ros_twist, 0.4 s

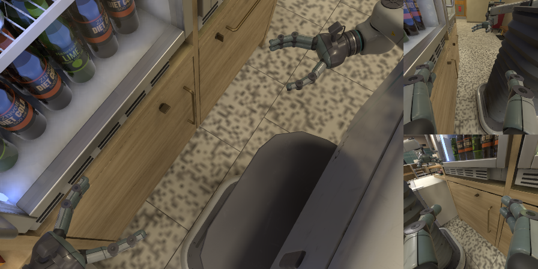R 237 -356 812, 66 73 -19, 72 -68 -9, 111, tips 0 -64 146, 12 63 147, -12 63 147. L 349 151 873, -8 -94 -33, -100 9 -1, 126, tips 0 75 145, 12 -74 147, -12 -74 147. Camera 166 107 1475, 19 -28 -94, -83 -56 0

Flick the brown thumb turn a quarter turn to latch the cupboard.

right_twist: {linear: {x: 0.114, y: 0.133, z: -0.125}, angular: {x: 0.90, y: 0.55, z: -0.30}}
right_gripper: {position: 0.084}
right_thumb: {thumb_x: 0.000, thumb_y: 0.022, thumb_z: 0.000}
right_index: {index_x: 0.000, index_y: -0.039, index_z: -0.001}
right_middle: {middle_x: 0.000, middle_y: -0.039, middle_z: -0.001}
left_twist: {linear: {x: 0.001, y: 0.000, z: 0.000}, angular: {x: 0.00, y: 0.00, z: 0.00}}
left_gripper: {position: 0.126}
left_thumb: {thumb_x: 0.000, thumb_y: 0.000, thumb_z: 0.000}
left_index: {index_x: 0.000, index_y: 0.000, index_z: 0.000}
left_middle: {middle_x: 0.000, middle_y: 0.000, middle_z: 0.000}
